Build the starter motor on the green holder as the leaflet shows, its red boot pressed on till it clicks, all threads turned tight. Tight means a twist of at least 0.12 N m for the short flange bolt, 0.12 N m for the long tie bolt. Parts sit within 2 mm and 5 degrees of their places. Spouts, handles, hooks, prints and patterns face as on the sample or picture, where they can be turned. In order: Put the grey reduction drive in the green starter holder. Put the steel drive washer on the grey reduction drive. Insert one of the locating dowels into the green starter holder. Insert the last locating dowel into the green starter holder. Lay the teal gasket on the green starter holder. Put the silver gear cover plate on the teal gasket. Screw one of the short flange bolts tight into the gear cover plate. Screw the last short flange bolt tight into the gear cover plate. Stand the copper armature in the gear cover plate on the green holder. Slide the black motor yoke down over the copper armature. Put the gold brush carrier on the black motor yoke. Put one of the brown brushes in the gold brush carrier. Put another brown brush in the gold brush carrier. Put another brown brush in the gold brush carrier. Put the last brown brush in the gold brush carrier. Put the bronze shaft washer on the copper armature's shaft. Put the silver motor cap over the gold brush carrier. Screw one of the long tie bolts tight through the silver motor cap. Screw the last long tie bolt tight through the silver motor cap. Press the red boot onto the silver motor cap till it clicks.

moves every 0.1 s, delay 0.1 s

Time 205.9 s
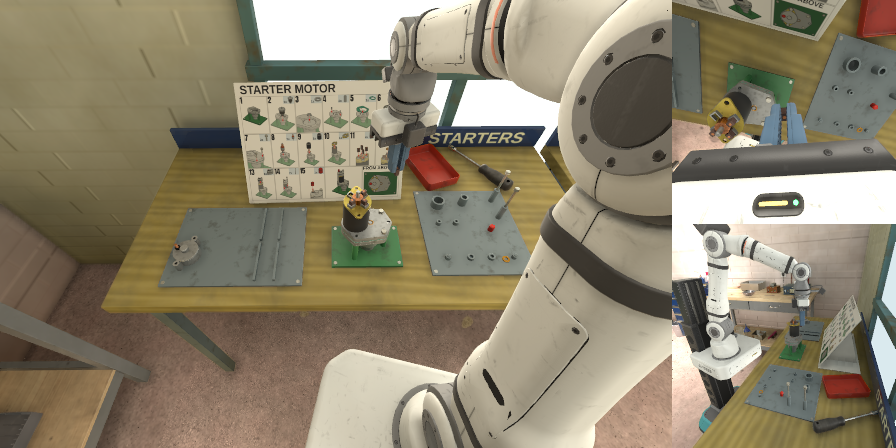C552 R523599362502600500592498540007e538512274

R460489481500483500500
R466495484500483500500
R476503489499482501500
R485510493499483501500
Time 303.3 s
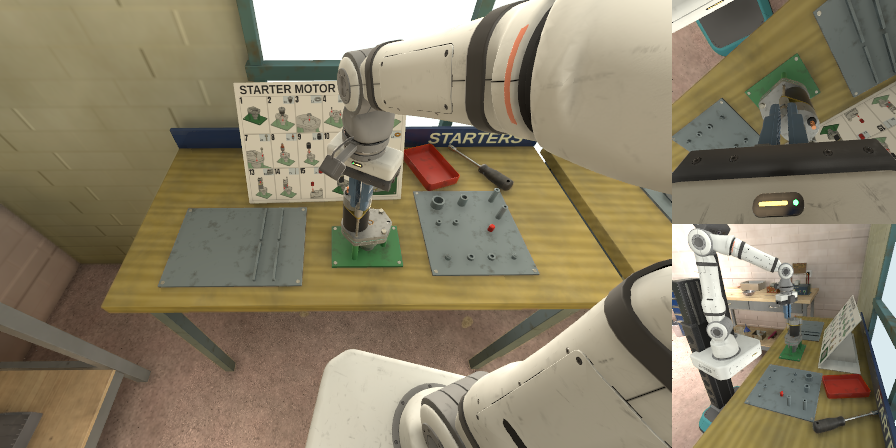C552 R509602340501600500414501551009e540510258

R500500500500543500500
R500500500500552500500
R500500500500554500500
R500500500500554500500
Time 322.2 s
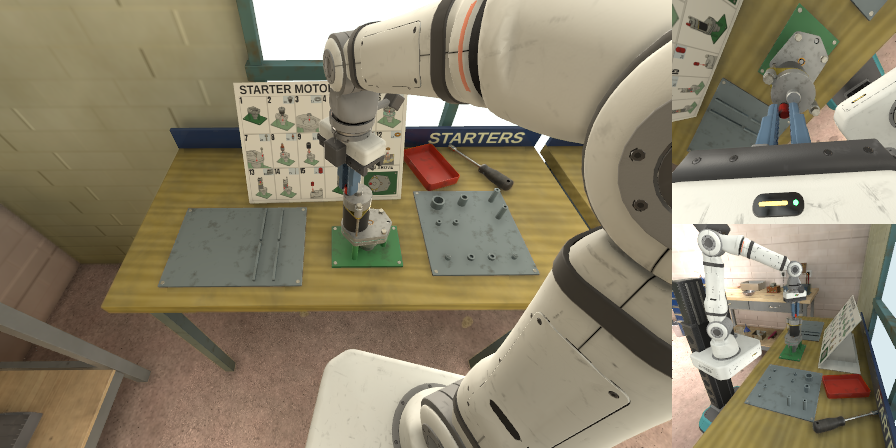C552 R504600349500600500566500425017e537511267

hold
hold
hold
R500494500500500500518
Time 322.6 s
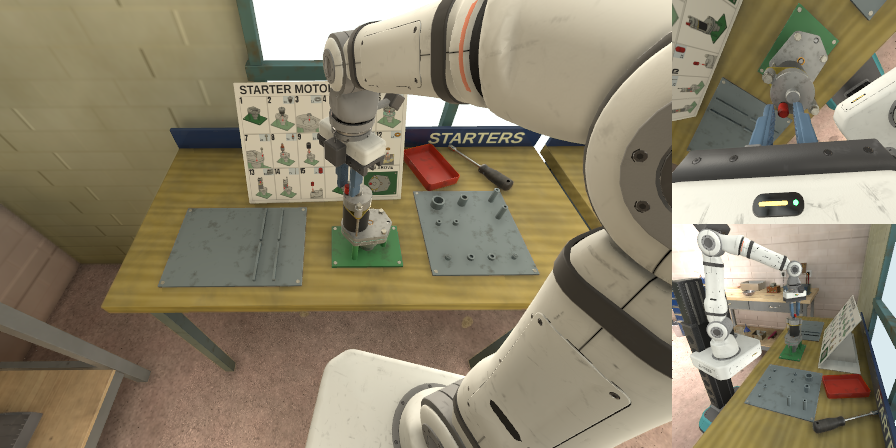C552 R504600349500600500566500425022e537511267

R500487500
R500479500
R500473500499500500520
R500472500
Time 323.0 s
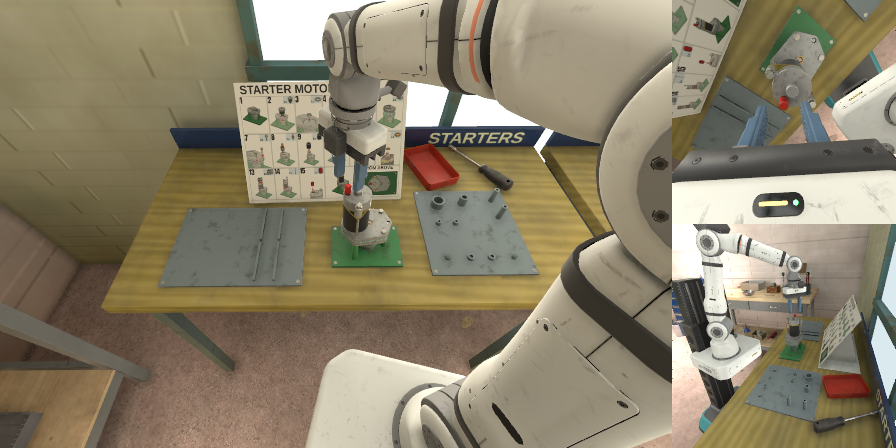C552 R504592349500600499566499425049e538510265

R500475500500500500500
R500481500
R500488500
R500495500
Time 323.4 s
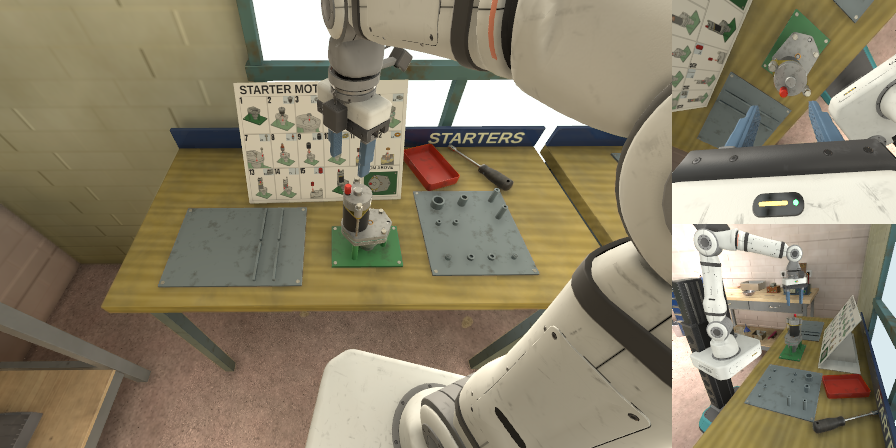C552 R504584349500600499566500425060e538510264

hold
R500500500
hold
hold
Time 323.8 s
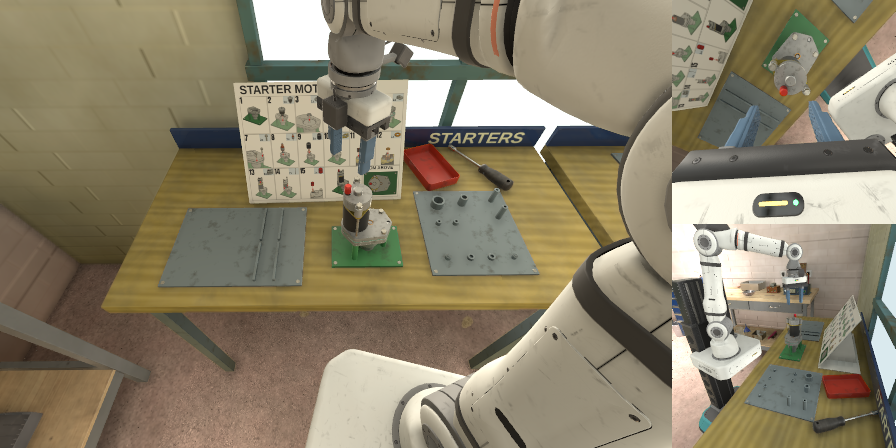C552 R504583349500600499566499425060e538510264

hold
hold
hold
hold
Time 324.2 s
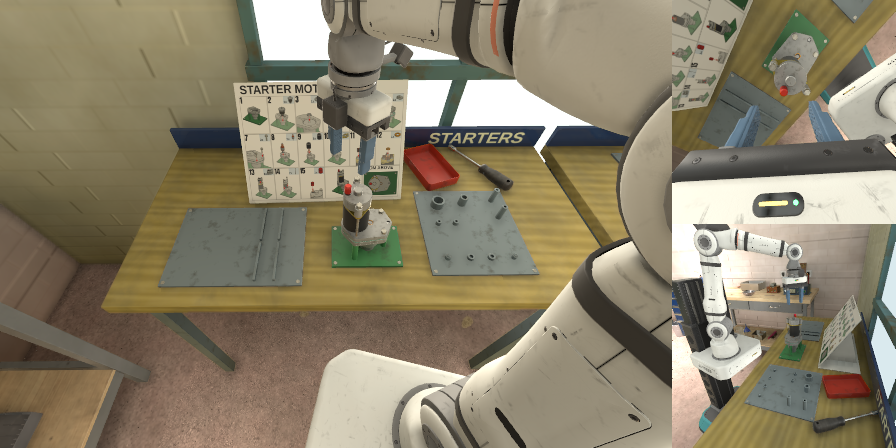C552 R504583349500600499566499425060e538510264

done
